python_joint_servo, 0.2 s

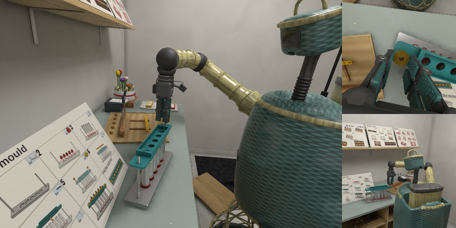R joints 117 26 92 116 117 91 -97, 531 60 194, 1 1 -100, -13 99 1, 29. Torso joints 406. Base. Camera 282 745 474, 28 -89 -35, -94 -33 8
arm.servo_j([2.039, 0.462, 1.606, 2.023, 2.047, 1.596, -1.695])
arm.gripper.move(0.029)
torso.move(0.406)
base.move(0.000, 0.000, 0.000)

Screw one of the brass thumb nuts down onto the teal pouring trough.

arm.servo_j([2.033, 0.462, 1.601, 2.031, 2.039, 1.589, -1.690])
arm.gripper.move(0.021)
